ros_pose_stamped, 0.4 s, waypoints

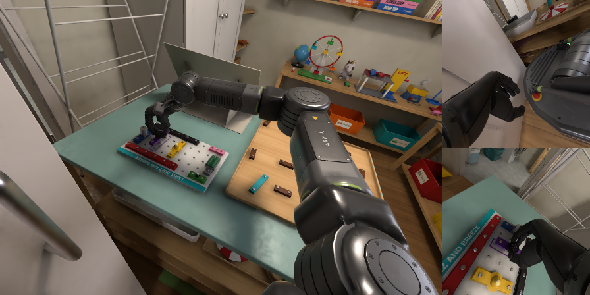R 639 -311 819, 0 0 -100, 94 35 0, 22, tips 15 27 124, 23 63 125, 6 64 125, -10 43 56, -22 42 51. L 23 255 439, 5 -17 -99, -84 53 -13, 31, tips 15 -23 124, 21 -70 126, 4 -70 125, -12 -71 122, -28 -73 109. Base. Head -45 34. Camera 154 -63 1244, 46 -59 -66, -69 -71 14
right_pose: {position: {x: 0.6388, y: -0.3107, z: 0.8194}, orientation: {x: 0.568, y: 0.823, z: 0.000, w: 0.002}}
right_gripper: {position: 0.0215}
right_thumb: {thumb_x: 0.0147, thumb_y: 0.0271, thumb_z: 0.1239}
right_index: {index_x: 0.0233, index_y: 0.0635, index_z: 0.1255}
right_middle: {middle_x: 0.0056, middle_y: 0.0638, middle_z: 0.1250}
right_ring: {ring_x: -0.0100, ring_y: 0.0432, ring_z: 0.0556}
right_little: {little_x: -0.0218, little_y: 0.0417, little_z: 0.0508}
left_pose: {position: {x: 0.0234, y: 0.2551, z: 0.4393}, orientation: {x: 0.478, y: -0.874, z: 0.084, w: 0.019}}
left_gripper: {position: 0.0312}
left_thumb: {thumb_x: 0.0152, thumb_y: -0.0235, thumb_z: 0.1244}
left_index: {index_x: 0.0209, index_y: -0.0696, index_z: 0.1256}
left_middle: {middle_x: 0.0041, middle_y: -0.0697, middle_z: 0.1254}
left_ring: {ring_x: -0.0124, ring_y: -0.0705, ring_z: 0.1216}
left_little: {little_x: -0.0278, little_y: -0.0726, little_z: 0.1092}
base: {forward: 0.0000, left: 0.0000, turn_left: 0.000}
head: {pan: -0.785, tilt: 0.594}

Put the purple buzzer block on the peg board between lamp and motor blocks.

right_pose: {position: {x: 0.6375, y: -0.3091, z: 0.8056}, orientation: {x: 0.568, y: 0.823, z: 0.009, w: -0.001}}
right_gripper: {position: 0.0066}
right_thumb: {thumb_x: 0.0168, thumb_y: 0.0479, thumb_z: 0.1179}
right_index: {index_x: 0.0215, index_y: 0.0515, index_z: 0.1215}
right_middle: {middle_x: 0.0055, middle_y: 0.0548, middle_z: 0.1216}
right_ring: {ring_x: -0.0100, ring_y: 0.0429, ring_z: 0.0556}
right_little: {little_x: -0.0211, little_y: 0.0409, little_z: 0.0515}
left_pose: {position: {x: 0.0233, y: 0.2550, z: 0.4393}, orientation: {x: 0.478, y: -0.874, z: 0.084, w: 0.019}}
left_gripper: {position: 0.0310}
left_thumb: {thumb_x: 0.0153, thumb_y: -0.0232, thumb_z: 0.1245}
left_index: {index_x: 0.0209, index_y: -0.0698, index_z: 0.1256}
left_middle: {middle_x: 0.0041, middle_y: -0.0699, middle_z: 0.1254}
left_little: {little_x: -0.0276, little_y: -0.0731, little_z: 0.1091}
